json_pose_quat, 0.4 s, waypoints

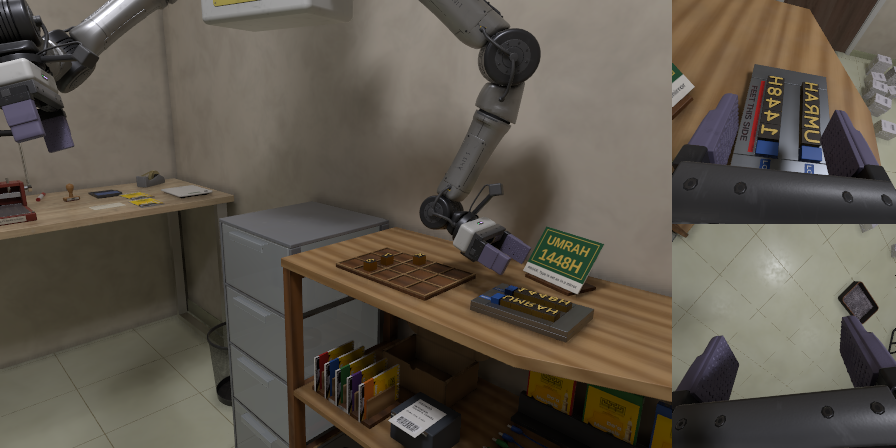R 517 -33 1202, 0 35 -94, 72 65 24, 94. L -27 542 957, 20 91 -36, 98 -21 0, 77. Camera 889 738 1260, -81 -53 -26, -55 84 0
{"right": {"position": [0.517, -0.033, 1.202], "rotation": [0.068, -0.385, -0.906, -0.164], "gripper": 0.094}, "left": {"position": [-0.027, 0.542, 0.957], "rotation": [0.354, -0.642, -0.519, -0.439], "gripper": 0.077}}

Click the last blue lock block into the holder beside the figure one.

{"right": {"position": [0.517, -0.032, 1.203]}, "left": {"position": [-0.011, 0.547, 1.013], "rotation": [0.286, -0.693, -0.557, -0.358], "gripper": 0.094}}
